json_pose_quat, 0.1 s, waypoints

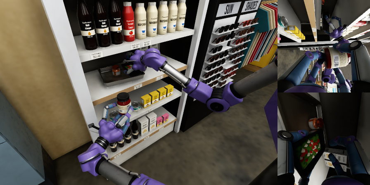R 789 -453 1039, 76 -48 -43, -22 -82 52, 100, tips 0 -82 179, 38 0 173, 0 37 173, -58 11 178. L 640 -98 935, 0 -99 14, 71 10 70, 46, tips 0 56 178, 9 0 176, -2 -10 177, -57 -1 178. Camera 317 336 1446, 38 -71 -59, -89 -46 -2
{"right": {"position": [0.789, -0.453, 1.039], "rotation": [0.297, 0.845, 0.024, 0.443], "gripper": 0.100, "thumb": [0.000, -0.082, 0.179], "index": [0.038, 0.000, 0.173], "middle": [0.000, 0.037, 0.173], "ring": [-0.058, 0.011, 0.178]}, "left": {"position": [0.640, -0.098, 0.935], "rotation": [0.697, 0.606, 0.252, -0.289], "gripper": 0.046, "thumb": [0.000, 0.056, 0.178], "index": [0.009, 0.000, 0.176], "middle": [-0.002, -0.010, 0.177], "ring": [-0.057, -0.001, 0.178]}}

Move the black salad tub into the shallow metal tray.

{"right": {"position": [0.827, -0.487, 1.032], "rotation": [0.328, 0.844, -0.049, 0.422], "gripper": 0.085, "thumb": [0.000, -0.061, 0.178], "ring": [-0.038, -0.012, 0.173]}, "left": {"position": [0.639, -0.098, 0.936], "rotation": [0.698, 0.605, 0.252, -0.288], "gripper": 0.033, "thumb": [0.000, 0.031, 0.169], "index": [-0.018, -0.001, 0.156], "middle": [0.000, 0.017, 0.156], "ring": [-0.026, 0.012, 0.168]}}
